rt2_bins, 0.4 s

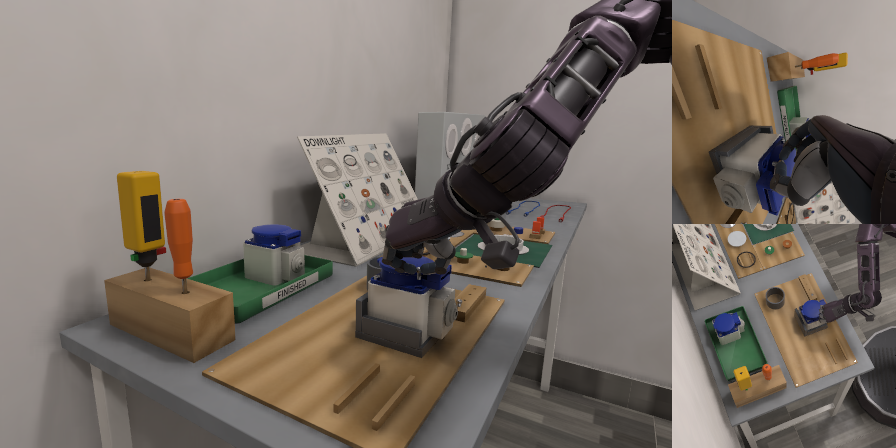R 482 3 107, 34 -49 -81, 82 57 0, 0, tips 15 29 91, 16 45 92, 5 36 56, -8 34 50, -18 34 45. Base. Camera 131 372 283, 80 -56 -23, -57 -82 0

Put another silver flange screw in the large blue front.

0 129 128 124 128 128 128 255 128 128 128 128 128 128 128 128 128 128 128 128 128 128 128 128 128 128
